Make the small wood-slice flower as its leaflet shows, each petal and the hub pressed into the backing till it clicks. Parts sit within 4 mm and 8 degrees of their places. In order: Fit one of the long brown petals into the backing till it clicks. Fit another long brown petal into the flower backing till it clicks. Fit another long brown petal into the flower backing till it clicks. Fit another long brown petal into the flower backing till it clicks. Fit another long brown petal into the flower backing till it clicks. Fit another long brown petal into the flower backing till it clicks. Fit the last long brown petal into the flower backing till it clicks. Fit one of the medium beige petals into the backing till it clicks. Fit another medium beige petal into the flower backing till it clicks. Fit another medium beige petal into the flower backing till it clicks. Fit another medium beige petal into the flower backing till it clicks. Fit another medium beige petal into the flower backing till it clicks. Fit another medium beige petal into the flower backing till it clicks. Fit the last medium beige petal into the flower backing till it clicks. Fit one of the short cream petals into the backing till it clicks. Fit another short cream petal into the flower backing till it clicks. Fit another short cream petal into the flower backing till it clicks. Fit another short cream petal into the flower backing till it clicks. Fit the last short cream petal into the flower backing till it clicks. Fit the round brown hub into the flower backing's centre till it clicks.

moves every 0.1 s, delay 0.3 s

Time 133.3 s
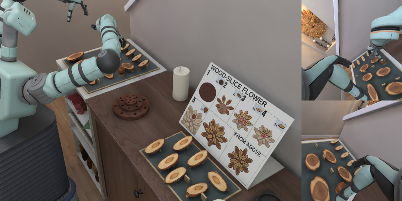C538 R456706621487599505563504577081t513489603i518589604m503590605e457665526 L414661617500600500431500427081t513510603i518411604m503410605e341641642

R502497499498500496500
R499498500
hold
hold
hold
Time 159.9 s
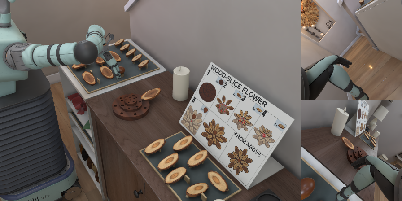C538 R449724599509598518554511417080t513493604i517585605m503586605e438661541 L289750723501600500415500448081t513510603i518411604m503410605e226707654

R456498533497501499500e498492559
R456498533e492494560
R455499534498501500500e489498558
R455499534498501499500e483499559
R458499531498501499500e479500554
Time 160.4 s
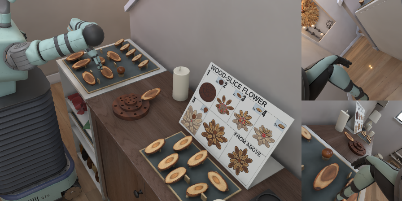C538 R424723618512598513553505415080t513493604i517585605m503586605e438658572 L289750724501600500415500448081t513510603i518411604m503410605e226707654

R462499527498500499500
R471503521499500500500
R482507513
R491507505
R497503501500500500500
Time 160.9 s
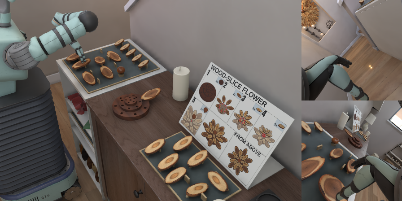C538 R403724634514599508552500414080t513493604i517585605m503586605e428658599 L288750724501600500415500448081t513510603i518411604m503410605e226707654

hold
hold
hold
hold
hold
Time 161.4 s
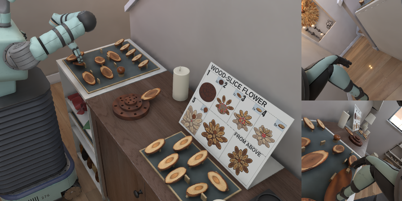C538 R401726636514599508552500414080t513493604i517585605m503586605e426660602 L288750724501600500415500448081t513510603i518411604m503410605e226707654

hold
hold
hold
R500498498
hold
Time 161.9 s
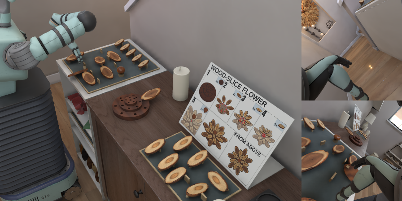C538 R401726636514599508552500414080t513493604i517585605m503586605e426660602 L289750724501600500415501448081t513510603i518411604m503410605e226707654

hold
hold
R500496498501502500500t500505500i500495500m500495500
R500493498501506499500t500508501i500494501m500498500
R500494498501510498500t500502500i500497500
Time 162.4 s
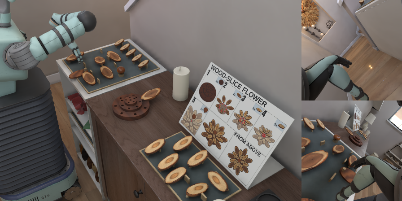C538 R401726636514599508552500414080t513493604i517585605m503586605e426660601 L289750724501600500415500448081t513510603i518411604m503410605e226707654

R501496499501513498500t500503500i500497500m500499500
R501498499501516497500t500511501i500492501m500495500e499501502
R501499499501518497500t500501500i500499500m500499500
R501499499501518497500t500497500i500503500m500499500
R501499498501518496500t500494499
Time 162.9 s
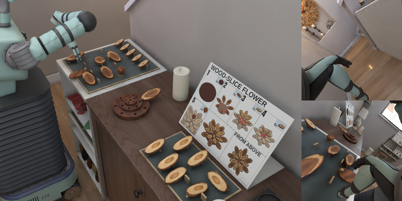C538 R402724636519598506533500405066t513501605i517578606m503582605e426660602 L289750724501600500415500448081t513510603i518411604m503410605e226707654

R501499498501518496500
R501499499500518497500e500502501
R501499499500518497500
R501499499500518496500
R502499499500518496500
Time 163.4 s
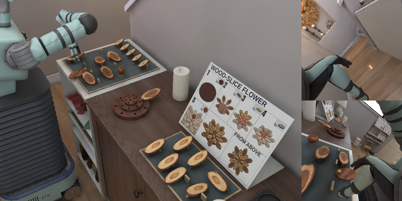C538 R403724635526597499497500400070t513499605i517581606m503581605e427663602 L289750724501600500415500448081t513510603i518411604m503410605e226707654

R502499499499518497500e501503499
R502499499499518497500
R501499499499518497500
R501499499499518497500
R502499499498518497500
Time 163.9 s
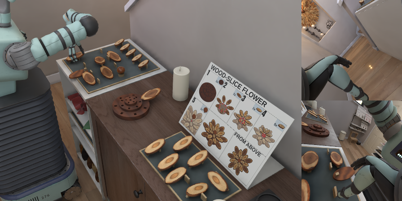C538 R404724635530594488463500407070t513498605i517581606m503581605e428666601 L289750724501600500415501448081t513510603i518411604m503410605e226707654

R502499499498518497500
R502499499498518497500e503504497
R502499499498518497500
R502499499498518498500
R502498499498519498500
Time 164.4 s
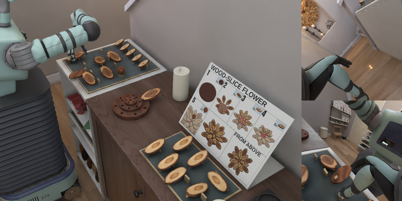C538 R405724635529592473433500426070t513498605i517581606m503581605e430671600 L289750724501600500415500448081t513510603i518411604m503410605e226707654

R503499499497519498500
R503499499497518498500
R502499499497518499500
R502499498497518499500
R503499498497518499500
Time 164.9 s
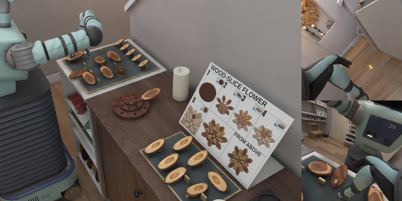C538 R406724635521589459411500455070t513498605i517581606m503581605e433677596 L289750724501600500415500448081t513510603i518411604m503410605e226707654

R503499499497518499500
R502500499497518499500
R503500498497518500500
R503499498497518500500
R503499498497518500500
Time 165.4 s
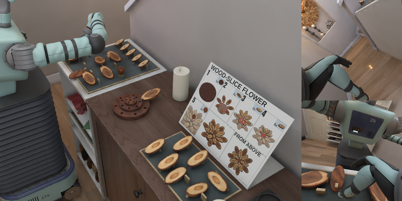C538 R407724635506586449401500489070t513498605i517581606m503581605e436685590 L289750724501600500415501448081t513510603i518411604m503410605e226707654

R503499498496518501500
R503499499496518501500
R503499498497518501500
R504499497497518501500
R506499497497518501500e500518484
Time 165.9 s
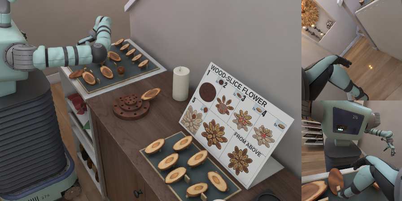C538 R409724634486582444403500524070t513498605i517581606m503581605e437693583 L289750724501600500415501448081t513510603i518411604m503410605e226707654

R509499496497518502500
R511500495497519502500
R511500495497518502500
R511499495498517502500
R510500495498516502500
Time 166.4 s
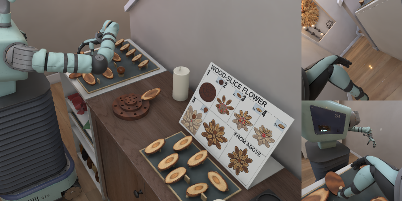C538 R412724633464578448418500557070t513498605i517581606m503581605e438702573 L289750724501600500415501448081t513510603i518411604m503410605e226707654

R509503496498514502500
R506508497499509501500
R502511498500505501500
R500508498
R500502499
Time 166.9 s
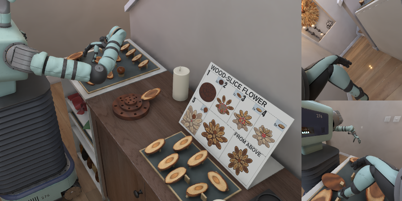C538 R417726632449575458436500577070t513498605i517581606m503581605e437708565 L289750724501600500415501448081t513510603i518411604m503410605e226707654

hold
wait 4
Rt500499500m500499500
Rt500498500i499503500m500488498
Rt500495499i497506499m501467485
Rt500493499i496507498m501461469
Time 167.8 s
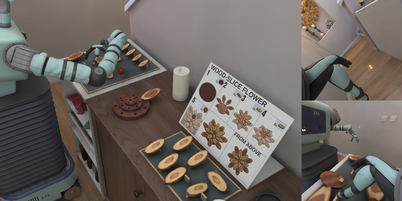C538 R417729632447574458438500578070t513498605i517581606m503581605e437709564 L289750724501600500415500448081t513510603i518411604m503410605e226707654

Rt500493499m502470461
Ri498503499m501487472
hold
Rm500499496
hold
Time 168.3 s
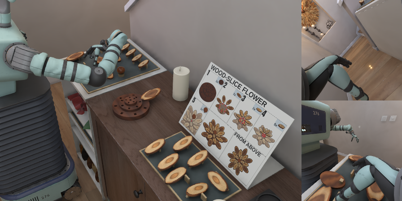C538 R417729632448574458438500578061t512490603i513589604m505537567e437709564 L289750724501600500415500448081t513510603i518411604m503410605e226707654

R498500498500501500500t500505501i500489501m500500499
R495504497500503500500t500511501i500484501
R493507496500503500500t500512501i500485501
R494507496t500513500i500487500
R495508496t500512500i500487500
R495509496t500512500i500488500
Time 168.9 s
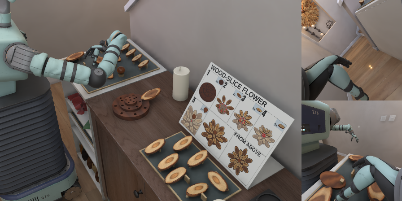C538 R416730631446574460440500580048t513497604i513577605m505537563e436712562 L289750724501600500415500448081t513510603i518411604m503410605e226707654

R495509495t500512500i500490500
R495507495t500510500i500496500
R496506496t500509500i500497500
R496506497t500503499i500493499m500500499
R496505497t500500499i500499500m500499500
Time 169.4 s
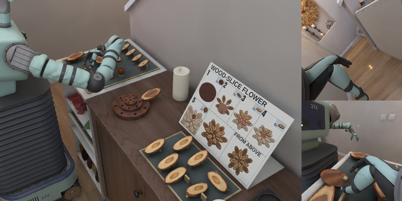C538 R413736629446574460440500580021t513514605i513559605m505537563e435715559 L289750724501600500415500448081t513510603i518411604m503410605e226707654

R497503497t500502500i500499500m500499500
Rt501512498i501491498m500500499
Rt500500501i500501500m500501500
R499499499t500502500i500498500
Rt499496501i499506501m500500501
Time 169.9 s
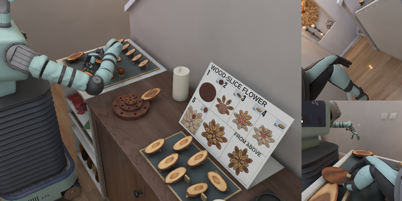C538 R412739628446574460440500580014t513520604i513556605m505536562e434717558 L289750724501600500415500448081t513510603i518411604m503410605e226707654

hold
R500499499500500499500t500504500i500497500
Rt500505500i500496500
R500499499t500505500
Rt500504500i500496500
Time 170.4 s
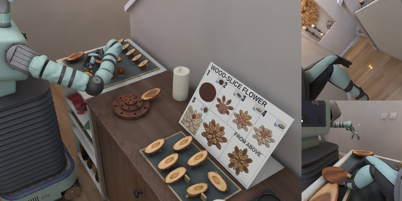C538 R411739628446574460440500580012t513522604i513556605m505537563e434717558 L289750724501600500415500448081t513510603i518411604m503410605e226707654

Rt500504500i500496500
Rt500504500i500496500
Rt500504500i501496500
Rt500502499i500498499
Rt500507497i501493497m500500498
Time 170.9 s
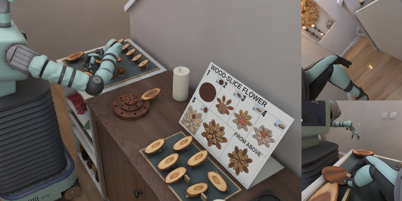C538 R412739628447575460440500580002t513529604i513550605m505536562e434717558 L289750724501600500415500448081t513510603i518411604m503410605e226707654

Rt501512495i502488495m500500497
Rt501513495
Rt501512496m500500497
Ri502488496m500500497
hold
Rm500500497
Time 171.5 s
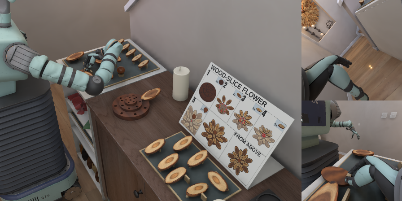C538 R412739628447575460440500580000t513531604i514548605m505537560e434717558 L289750724501600500415500448081t513510603i518411604m503410605e226707654

hold
hold
R499496500m500500498
R498493502
R497490503
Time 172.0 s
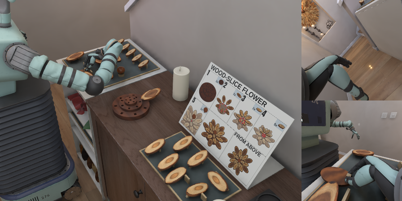C538 R412739628447575460440500580000t513531604i514548605m505537556e434717558 L289750724501600500415500448081t513510603i518411604m503410605e226707654

R498488502t502511496m500501498
R498483501
R499478500
R499474499
R499472499e503492504
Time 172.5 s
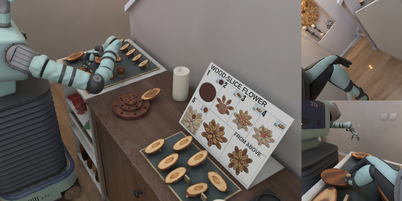C538 R411734630447575460440500580000t513531604i514548605m505538553e435715560 L289750724501600500415500448081t513510603i518411604m503410605e226707654

R500481499
hold
hold
R499499499
hold
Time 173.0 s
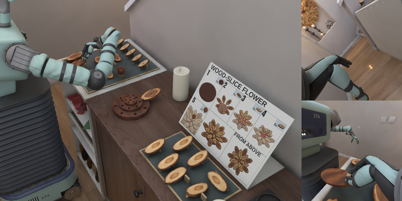C538 R411724630447575460440500580000t513531604i514548605m505538553e436711561 L288750724501600500415501448081t513510603i518411604m503410605e226707654

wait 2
R500490499
R500479498
R502470495501500499500
R506466490502500497500
R515472476505500493500
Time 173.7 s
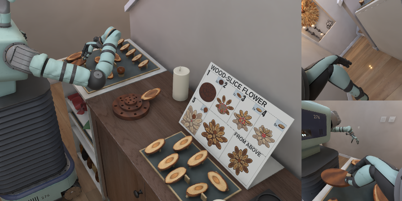C538 R411721630447575460440500580000t513531604i514548605m505538553e437710561 L289750724501600500415500448081t513510603i518411604m503410605e226707654

R523482464509500489500
R526491458510500487500
R528496456510500486500e495487452
R528498456510499486500
R528498456510499486500
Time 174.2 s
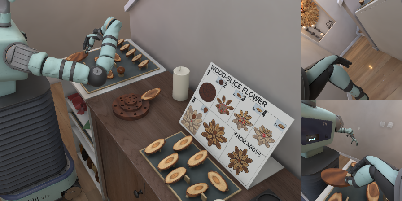C538 R419708618457585469441500580000t513531604i514548605m505538553e439699546 L289750724501600500415501448081t513510603i518411604m503410605e226707654

R528498457510500486500
R527499457510500486500
R527499456510499485500
R528499456509499485500e474485461
R528499457509500486500e473487466
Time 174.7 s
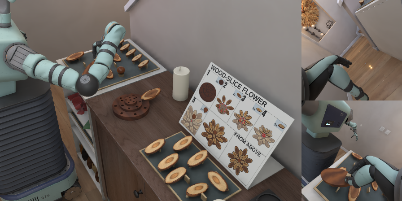C538 R436708595482598488441499581000t513531604i514548605m505538553e431691519 L289750724501600500415501448081t513510603i518411604m503410605e226707654

R527499457510500486500t503511496e472489469
R527499456510500485500e474495474
R528500456509500485500e478504480
R528500456509500486500
R528500456509500486500
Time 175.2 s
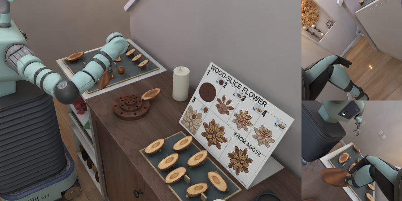C538 R452708571509599508441499581000t514531604i514548605m505538553e415685500 L289750723501600500415501448081t513510603i518411604m503410605e226707654

R528501457509500485500
R528501457509500485500
R527501456510500486500
R527501456510501486500
R528502457509501485500
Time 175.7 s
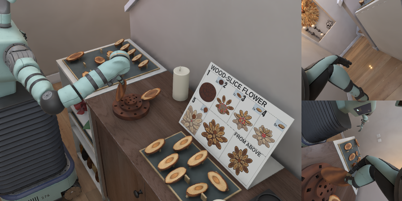C538 R469708548536589527440499580000t514531604i514548605m505538553e406691493 L289750723501600500415501448081t513510603i518411604m503410605e226707654

R527503458509501485500
R523509464508501488500
R517516473506501491500
R509518484
R503516494500501498500
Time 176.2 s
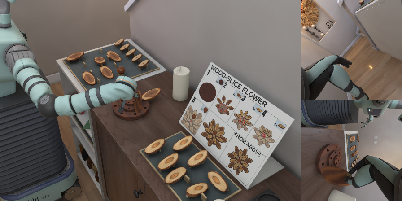C538 R485709526557570543440499580000t514531604i514548605m505538553e407693494 L289749723501600500415501448081t513510603i518411604m503410605e226707654

R500509499
R498502500
Rt500511496i502488495
hold
hold
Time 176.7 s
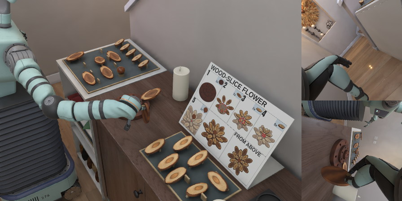C538 R489717520561565546441500580000t514531604i514548605m505538553e408696495 L289749723501600500415500448081t513510603i518411604m503410605e226707654

hold
hold
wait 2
R498497501
hold
hold
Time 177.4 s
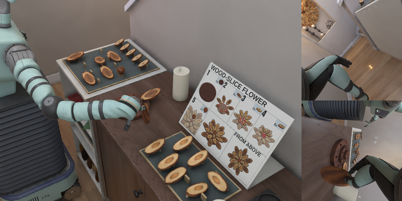C538 R489717520561565545441500581000t514531604i514548605m505538553e408696495 L289749723501600500415500448081t513510603i518411604m503410605e226707654

R500503501500499499500
R501508502
R500508501
R499507500
R499505500
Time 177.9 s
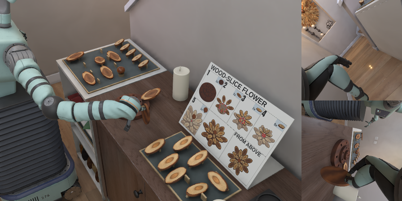C538 R489719521562564546440500580000t514531604i514548605m505538553e408697495 L289750723501600500415500448081t513510603i518411604m503410605e226707654

R497503500
R492502495
R486502490e489505493
R483504489
R484506489
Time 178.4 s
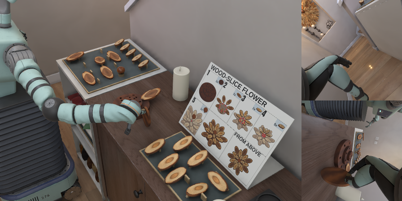C538 R488723520562564546440500580000t514531604i514548605m505538553e407699495 L289750723501600500415500448081t513510603i518411604m503410605e226707654

R485507490
R486509491
R487511491
R488512491
R489513493
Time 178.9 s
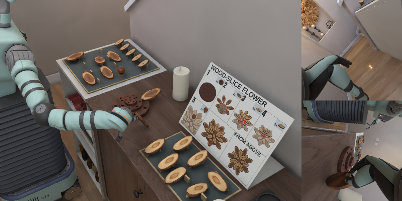C538 R480727514562564546440500580000t513531604i514548605m505538553e399702490 L289750723501600500415501448081t513510603i518411604m503410605e226707654

R490514494
R491515494
R492516495
R494517496
R495516497
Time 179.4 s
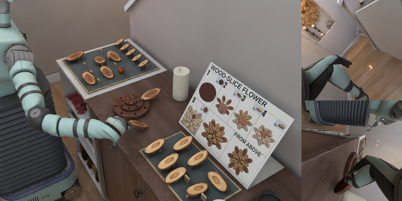C538 R475736509562564546440500580000t513531604i514548605m505538553e394705489 L289749723501600500415501448081t513510603i518411604m503410605e226707654

R497509499
hold
hold
hold
Rt501506498i500494498
